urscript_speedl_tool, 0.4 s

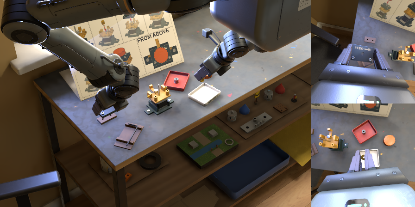R 129 1051 1355, -45 82 36, 62 0 78, 15. L -167 1014 1163, -34 82 46, 79 -1 61, 63. Base. Camera 1148, -1 66 76, 100 2 0

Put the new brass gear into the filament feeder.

speedl(in_tool([0.131, -0.166, 0.001, -0.20, 0.00, 0.30]), a=5) # right
rq_move(255) # right
speedl(in_tool([0.000, 0.000, 0.000, 0.00, 0.00, 0.00]), a=5) # left
rq_move(127) # left
set_base([0.000, 0.000, 0.000])
